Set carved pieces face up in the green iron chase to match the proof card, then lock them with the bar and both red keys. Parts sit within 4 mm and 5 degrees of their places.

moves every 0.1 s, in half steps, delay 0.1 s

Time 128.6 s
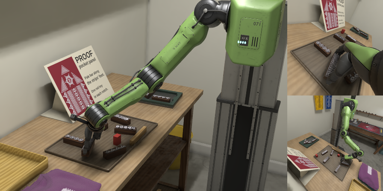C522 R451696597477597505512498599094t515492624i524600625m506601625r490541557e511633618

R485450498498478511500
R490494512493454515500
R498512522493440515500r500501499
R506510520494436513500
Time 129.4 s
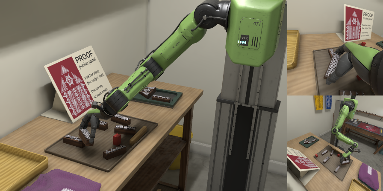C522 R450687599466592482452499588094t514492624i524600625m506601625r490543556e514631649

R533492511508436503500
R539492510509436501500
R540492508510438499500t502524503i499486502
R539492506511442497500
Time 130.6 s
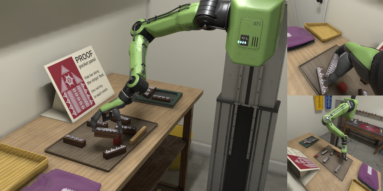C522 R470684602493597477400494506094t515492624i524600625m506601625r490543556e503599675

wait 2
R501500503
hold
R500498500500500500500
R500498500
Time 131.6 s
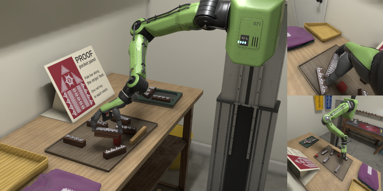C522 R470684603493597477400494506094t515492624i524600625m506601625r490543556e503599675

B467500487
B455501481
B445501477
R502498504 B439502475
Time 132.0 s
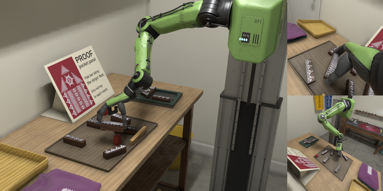C522 R475684622492597477401494510094t515492624i524600625m506601625r490543556e510599690

B435502475
B436502475
B438501477
B445501479
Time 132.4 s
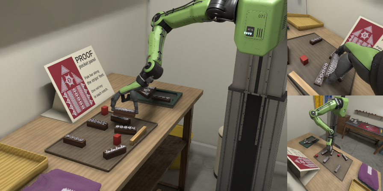C522 R487684657490597478402494517094t515492624i524600625m506601625r490543556e526599721

B454501482
B467501487
B480500493
B491500498
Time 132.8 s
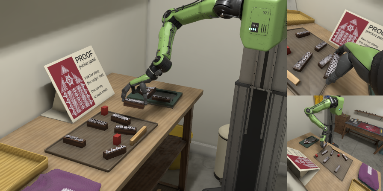C522 R496684679489597478403494522094t515492624i524600625m506601625r490543556e540599743

B490500497
B479500493
B464501488
B452501484
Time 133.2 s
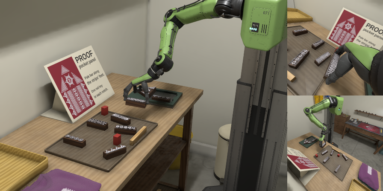C522 R499684685489597479403494523094t515492624i524600625m506601625r490543556e544599749

Rt500524503m499489500 B443501482
B437501481
B435501480
B436501480
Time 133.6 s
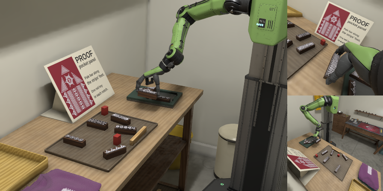C522 R514684713488597479404494529094t515492624i524600625m506600625r490543556e561599772

B441501481
B448501483
B459501487
B471501491
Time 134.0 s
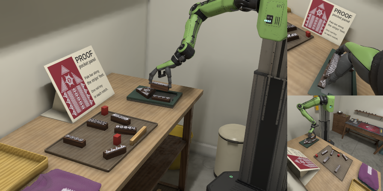C522 R530684740487597479406494534094t515492624i524600625m506600625r490543556e580599797

B485500496
hold
hold
hold
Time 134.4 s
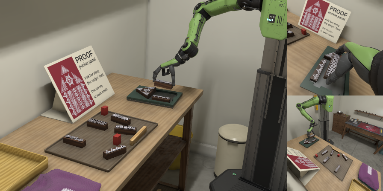C522 R533684745486597480406494535094t515492624i524600625m506600625r490543556e586599805

hold
hold
hold
hold
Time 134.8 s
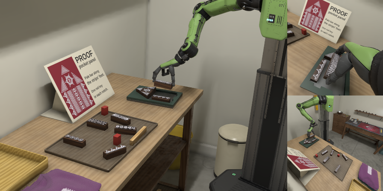C522 R533684745486597480406494535094t515492624i524600625m506600625r490543556e586599804

hold
R500508496
R500518493501502498500
R499532490
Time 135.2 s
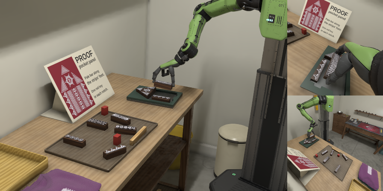C522 R533685745487597480406494535094t515492624i524600625m506600625r490543556e587600804

R497540489500502496500
R498546492500500496500t499523503i500486502
R499546494500500496500
R498538499500500496500
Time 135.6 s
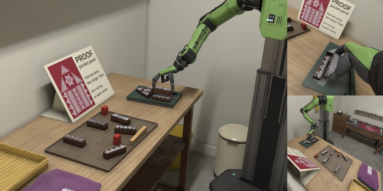C522 R533694743490598481407497536094t514492624i524600625m506601625r490543556e596614801

R500530500499500497500
R500522500499500497500
R500518500
R497510498t501523503
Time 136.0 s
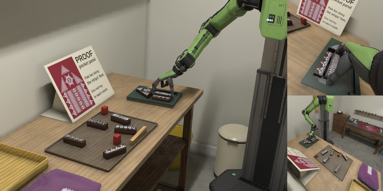C522 R533700743492598481407499536094t514492624i524600625m506601625r490543556e600621798

R499504494
R497500493
R497500493
Rt502524504
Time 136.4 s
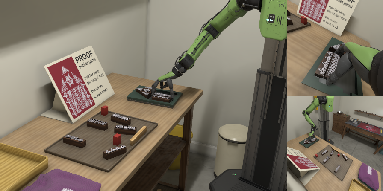C522 R532701742492598481407500536094t514492624i524600625m506600625r490543556e601623797

R501502498
hold
hold
hold
R500502500500500500500t501512503i500493502m500495501
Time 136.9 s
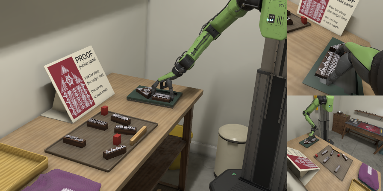C522 R533702742492598481407500536094t515491624i524600625m506600625r490543556e601623796

Rt499500500i500499500m500499500
Rt500499500i500501500m500501500
Rt500498499i500502500m500502500
Rt500499500i500503500m500504500
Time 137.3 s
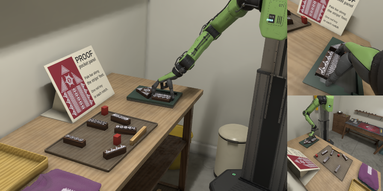C522 R533702742493598481407500536096t515488623i524602625m506602625r490543556e601624796

Ri500503500
hold
hold
hold
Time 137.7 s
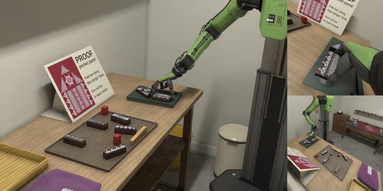C522 R533702742493598481407500536096t515487623i524604625m506605625r490543556e601624796

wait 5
R500494500
R500486500
R501472498501500503500
R501458498500500504500i500503499m500501500r500499504
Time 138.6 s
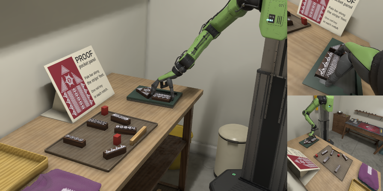C522 R532700742492598481407499536096t515488623i524604625m506605625r490543556e600622797

R500442500503498507500r500499505
R498422496511496509500i499502499r500499506
R481432486517496511500r500499505
R452466472522502507500r500499505
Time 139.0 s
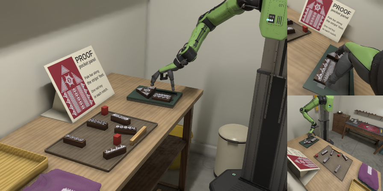C522 R532686741486598485406492534096t515488623i524606624m506606625r490541562e594613801

R435494464522508499500
R438502463521508492500
R453498470518506490500
R466496479515504491500
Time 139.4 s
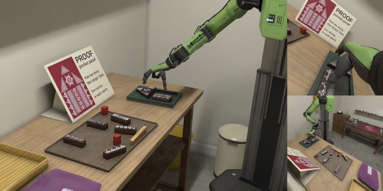C522 R520685735488599501408488536096t515488623i523606624m506606625r490541566e592625788

R481496488509502494500
R492498495504500498500
hold
hold
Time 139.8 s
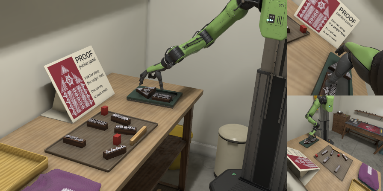C522 R516684733492599506408490537096t515488623i523606624m506606625r490541566e590630779

R502500501500500500500
hold
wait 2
B504500503
B514500508
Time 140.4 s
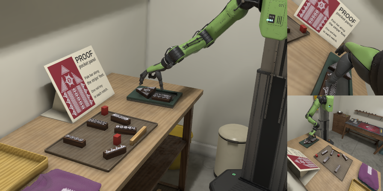C522 R516684733492599506408490537096t515488623i523606624m506606625r490541566e590630779

B528500517
B541501525
R494502491 B552502532
R495500492 B559502536
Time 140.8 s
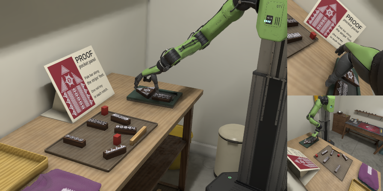C522 R508684715492599506406490532096t515488623i523606624m506606625r490541566e581630768

B564502537
B564502537
B561502536
B554502532
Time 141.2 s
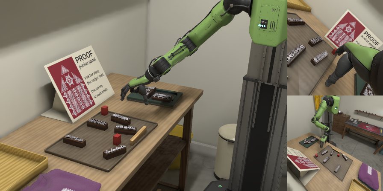C522 R494684676491599505403490522096t515488623i523606624m506606625r490541566e561630737

B545501526
B533501518
R505498508 B519501511
R503498507
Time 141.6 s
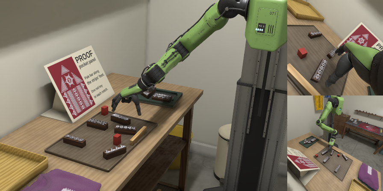C522 R487684649491599505402490515096t515488623i523606624m506606625r490541566e548630713

hold
hold
hold
hold
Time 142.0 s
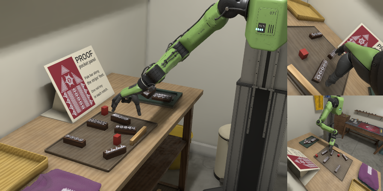C522 R487684649491599504402490514096t515488623i523606624m506606625r490541566e548630711

B500500500
hold
hold
hold
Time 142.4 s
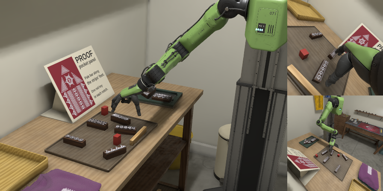C522 R487684649491599504402490514096t515488623i523606624m506606625r490541566e548630711

hold
hold
hold
hold
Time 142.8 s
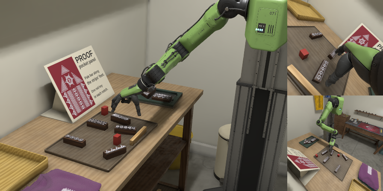C522 R487684649491599505402490514096t515488623i523606624m506606625r490541566e548630711

hold
hold
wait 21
R500510496499500497500
R498520492498500496500
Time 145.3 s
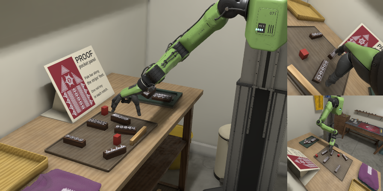C522 R487684649491599504402490514096t515488623i523606624m506606625r490541566e548630711

R499532487497500493500
R497540486497500493500
R499544487497498493500
R498540492496498495500
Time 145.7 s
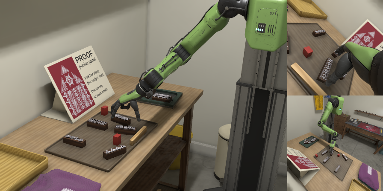C522 R487692646496600503401495514096t515488623i523606624m506606625r490541566e550633707

R499534497498500496500
R500526500498500496500
R502516501
R500504500
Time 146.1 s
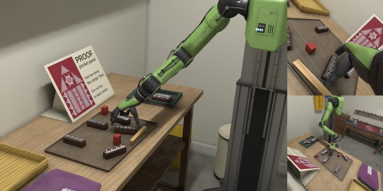C522 R487698645499600501401499514096t515488623i523606624m506606625r490541566e551636704

hold
hold
hold
hold
R500498500
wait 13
R500504500
R500508500
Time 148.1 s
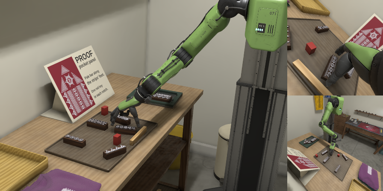C522 R487698645498600501401498514096t515488623i523606624m506606625r490541566e552636704

R500512500
R500514500499500497500
R500514500
R500510500t500509502i500492502m500496500
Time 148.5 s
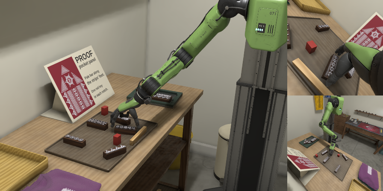C522 R487701646499600501401499514096t515488623i523606624m506606625r490541566e552636703

R502508501t501510502i500490502m500495500
Rt503510502i500492501m500495500
Rt506507502i500501500m500495500
Rt508503502i500501500m500495500
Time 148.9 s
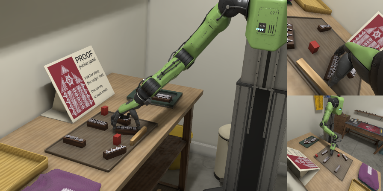C522 R488701643501600500401501513095t507491623i524599625m506602625r490541566e552637700

Rt510511503i500495501m500496500
Rt511520505i500490502m500492501r500500497
Rt512528505i499487502m500489501
Rr500500497
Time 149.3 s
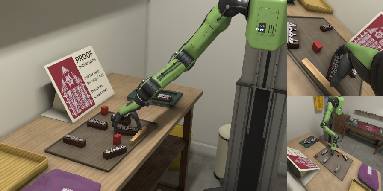C522 R489702641503600500401503513093t501492622i524598626m506600625r490541565e553638698

Rr500500497
R482504540
R482496540r500500497
R484486540499504509500
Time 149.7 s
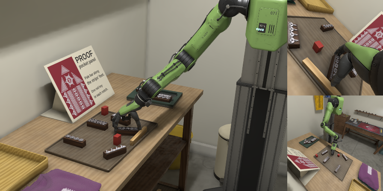C522 R489702640503600500401503513091t500493622i524598626m506600625r490541561e553638698

R484470537501502510500r500501497
R484450530501502513500
R486422519503500514500t502525502m500491500r500501498
R495414516505500515500t503512499i500493500m500495500r500501498
